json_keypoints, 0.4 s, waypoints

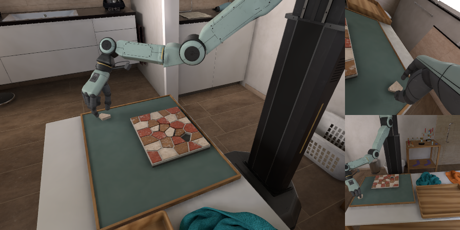R 719 -230 54, 0 1 -100, 79 61 1, 24, tips 19 26 149, 20 86 150, 8 52 89, -13 49 79. Base. Camera 713 590 554, -30 -77 -57, -93 37 -1
{"arm": {"points": [718.9, -230.8, 173.5, 702.0, -243.2, 53.3, 736.5, -216.4, 53.7], "thumb": [19.5, 26.4, 149.2], "index": [19.6, 86.3, 150.4], "middle": [7.6, 52.0, 89.3], "ring": [-13.4, 48.6, 79.3]}, "base": [0.0, 0.0, 0.000]}

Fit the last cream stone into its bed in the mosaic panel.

{"arm": {"points": [718.8, -231.2, 150.6, 703.1, -243.6, 30.3, 737.4, -216.9, 31.0], "thumb": [19.5, 26.4, 148.1], "index": [19.4, 85.8, 150.3], "middle": [7.5, 52.3, 89.7], "ring": [-13.4, 48.6, 79.4]}}
